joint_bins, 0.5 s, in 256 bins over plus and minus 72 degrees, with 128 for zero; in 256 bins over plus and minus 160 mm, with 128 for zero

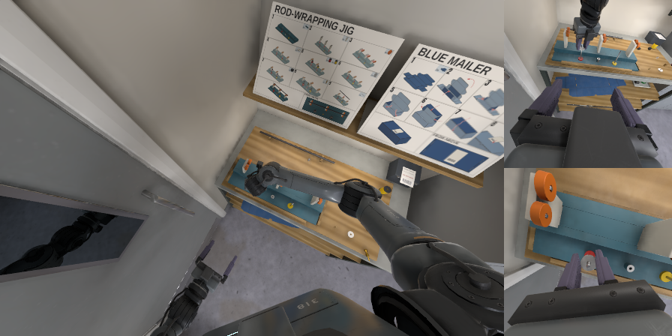R joints 31 23 -65 82 -52 -64 -50, 444 -110 97, 27 -10 -96, -33 -94 0, 29. L joints -52 31 -15 120 -16 4 -2, 201 104 201, 60 -68 -42, -75 -66 0, 94. Torso joints 649. Base. Camera 213 -17 956, 34 -11 -93, -31 -95 0

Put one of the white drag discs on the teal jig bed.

129 128 124 125 133 130 125 64 128 128 128 128 128 128 128 255 128 128 128 128
